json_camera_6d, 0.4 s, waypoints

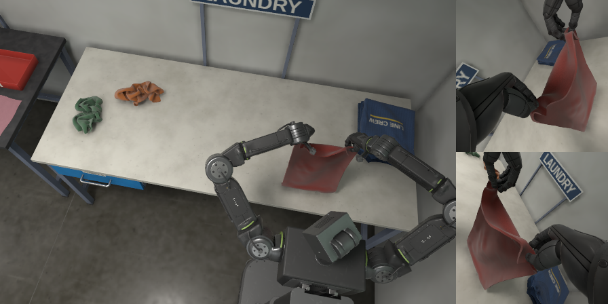R 484 -12 1380, -2 45 89, -35 -84 42, 1, tips 13 38 102, 19 50 105, 3 53 106, -11 46 102, -23 46 92. L 304 -41 1391, -2 45 89, -64 68 -36, 0, tips 14 -39 102, 13 -52 106, 3 -48 106, -10 -43 103, -23 -45 92. Base. Camera 2467, 2 -45 -89
{"right": {"position": [0.484, -0.012, 1.380], "rotation": [-0.936, 0.305, -0.175, -0.351, -0.837, 0.420], "gripper": 0.001, "thumb": [0.013, 0.038, 0.102], "index": [0.019, 0.050, 0.105], "middle": [0.003, 0.053, 0.106], "ring": [-0.011, 0.046, 0.102], "little": [-0.023, 0.046, 0.092]}, "left": {"position": [0.304, -0.041, 1.391], "rotation": [0.771, 0.574, -0.274, -0.636, 0.681, -0.362], "gripper": 0.000, "thumb": [0.014, -0.039, 0.102], "index": [0.013, -0.052, 0.106], "middle": [0.003, -0.048, 0.106], "ring": [-0.010, -0.043, 0.103], "little": [-0.023, -0.045, 0.092]}, "base": [0.000, 0.000, 0.000]}

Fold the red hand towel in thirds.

{"right": {"position": [0.487, -0.010, 1.379], "rotation": [-0.936, 0.303, -0.176, -0.350, -0.839, 0.416], "gripper": 0.000, "thumb": [0.016, 0.057, 0.091], "index": [0.017, 0.034, 0.098], "middle": [0.004, 0.042, 0.102], "ring": [-0.010, 0.045, 0.102], "little": [-0.023, 0.046, 0.092]}, "left": {"position": [0.307, -0.040, 1.389], "rotation": [0.771, 0.577, -0.270, -0.636, 0.681, -0.362], "gripper": 0.000, "thumb": [0.016, -0.058, 0.091], "index": [0.016, -0.033, 0.098], "middle": [0.004, -0.040, 0.102], "ring": [-0.010, -0.043, 0.103], "little": [-0.023, -0.045, 0.092]}, "base": [0.000, 0.000, 0.000]}
